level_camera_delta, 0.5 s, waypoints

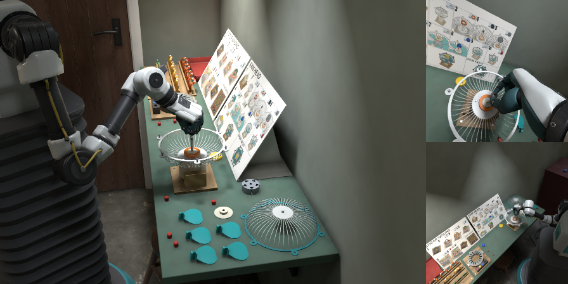R -72 662 1221, 2 98 22, 100 0 -6, 4, tips 16 34 124, 16 61 125, 6 45 63, -10 43 56, -22 41 51. Base. Camera 848, 0 50 87, 100 1 0

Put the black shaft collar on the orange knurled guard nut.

R499513499501500500496t502510497i501491497m500500500r500499500l500500500 B500500500
